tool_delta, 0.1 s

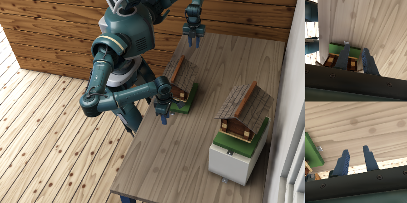R -42 1200 1067, 0 100 0, -32 0 -95, 31. L 124 1151 1538, 0 100 0, 95 0 -33, 29. Base. Camera 1359, -6 71 70, 100 8 0

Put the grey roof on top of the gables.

done
